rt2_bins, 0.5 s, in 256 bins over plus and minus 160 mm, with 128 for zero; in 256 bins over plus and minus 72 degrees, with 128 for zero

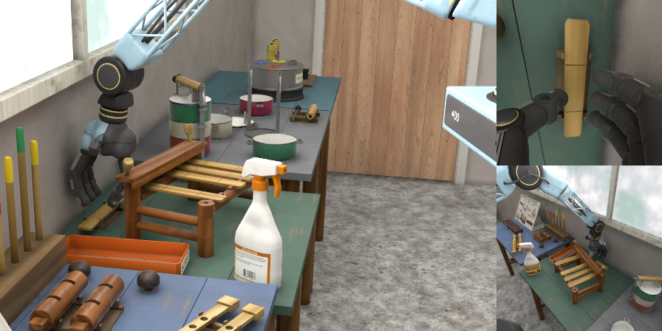R 821 -403 59, 16 -6 -99, 93 -34 17, 27, tips 0 -27 176, 30 24 178, 0 24 179, -30 25 178. Camera 698 1229 654, -12 -94 -31, -99 11 3

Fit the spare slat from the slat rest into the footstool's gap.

0 127 128 123 128 128 128 209 128 128 128 128 128 128 128 128 128 128 128 128
